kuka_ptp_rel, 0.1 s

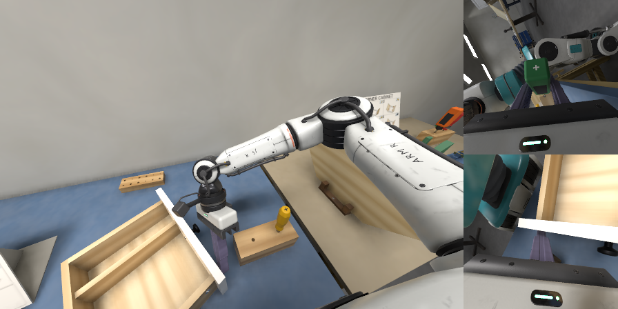R joints 93 18 -113 98 -56 75 137, 277 -42 87, -55 4 -83, 79 36 -50, 0. L joints 16 92 -89 84 -19 90 -92, 67 371 63, -28 -94 -22, 32 12 -94, 42. Torso joints 387. Base. Camera 151 -26 566, 73 -23 -64, -30 -95 0

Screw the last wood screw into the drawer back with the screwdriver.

R: PTP_REL {A1 -0.02, A2 -0.17, A3 0.04, A4 -0.16, A5 0.04, A6 0.03, A7 0.02}
R: GRIP(0.2)
L: PTP_REL {A1 0.02, A2 -0.01, A3 0.04, A4 0.02, A5 0.00, A6 0.02, A7 0.06}
L: GRIP(31.7)
